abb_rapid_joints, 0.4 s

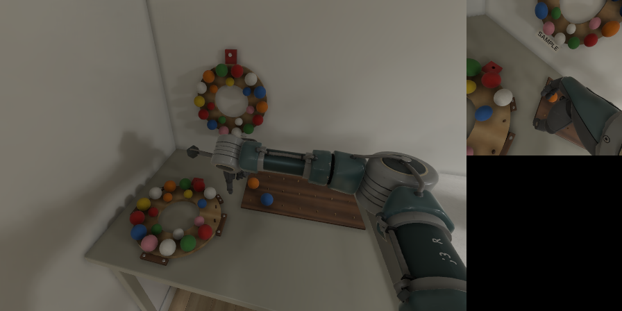R joints 88 32 -92 96 50 -85 88, 624 -76 97, 0 0 -100, 93 -37 0, 52, tips 15 13 124, 23 81 126, 6 80 125, -10 41 66, -22 39 60. Torso joints 671. Base. Head -7 36. Camera 141 -14 559, 81 -10 -58, -13 -99 0
MoveAbsJ [87.6,31.9,-91.5,95.8,50.4,-85.3,88.3], vmax, fine, tool0;
g_MoveTo 52.3;
Set_thumb [14.9,13.1,124.5];
Set_index [23.4,80.5,125.5];
Set_middle [6.5,80.4,125.3];
Set_ring [-9.8,40.5,65.6];
Set_little [-21.6,38.9,59.7];
Set_torso [671.4];
Set_base [0.0,0.0,0.0];
Set_head [-7.4,35.5];

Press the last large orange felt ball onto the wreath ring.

MoveAbsJ [87.7,37.9,-91.5,87.4,52.8,-73.6,73.1], vmax, fine, tool0;
g_MoveTo 52.4;
Set_thumb [15.0,12.7,124.4];
Set_index [23.4,80.8,125.5];
Set_middle [6.4,80.4,125.2];
Set_ring [-9.9,40.6,65.2];
Set_little [-21.2,39.0,59.1];
Set_torso [667.8];
Set_base [-0.1,0.1,0.0];
